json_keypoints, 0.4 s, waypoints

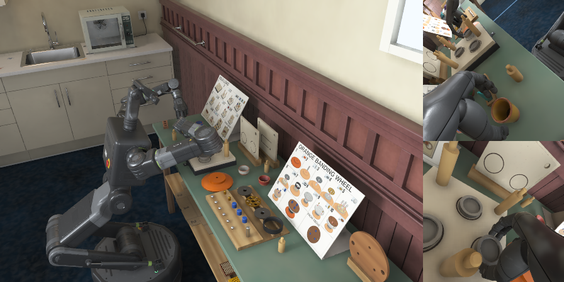R 445 -51 77, 0 0 -100, 98 -22 0, 50, tips 15 14 124, 24 79 126, 7 79 125, -10 41 59, -21 41 54. L 443 371 85, 0 0 -100, 4 100 0, 60, tips 15 -10 124, 24 -85 126, 6 -84 125, -10 -40 66, -21 -39 60. Base. Camera -83 -1590 1120, 30 81 -51, 93 -37 -4
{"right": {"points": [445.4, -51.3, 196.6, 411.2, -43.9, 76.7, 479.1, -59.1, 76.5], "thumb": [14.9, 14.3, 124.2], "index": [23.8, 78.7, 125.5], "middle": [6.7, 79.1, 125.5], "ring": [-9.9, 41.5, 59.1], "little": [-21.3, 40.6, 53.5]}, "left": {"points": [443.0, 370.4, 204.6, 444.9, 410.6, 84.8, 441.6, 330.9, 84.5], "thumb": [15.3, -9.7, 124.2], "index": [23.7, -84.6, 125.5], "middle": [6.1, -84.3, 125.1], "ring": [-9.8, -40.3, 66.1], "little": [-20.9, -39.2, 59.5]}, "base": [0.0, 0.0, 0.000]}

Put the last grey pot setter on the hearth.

{"right": {"points": [445.2, -53.7, 195.6, 418.2, -48.0, 75.6, 471.6, -59.9, 75.5], "thumb": [15.6, 20.6, 123.6], "index": [23.0, 74.4, 124.9], "middle": [6.9, 76.8, 124.9], "ring": [-10.0, 41.4, 59.1], "little": [-20.8, 40.2, 53.3]}, "left": {"points": [442.9, 369.0, 205.1, 443.6, 409.1, 85.2, 441.2, 329.0, 85.1], "thumb": [15.4, -9.4, 124.2], "index": [23.8, -84.8, 125.5], "middle": [6.1, -84.4, 125.1], "ring": [-10.3, -40.0, 65.7], "little": [-21.5, -39.5, 59.3]}, "base": [-0.4, -0.1, 0.001]}
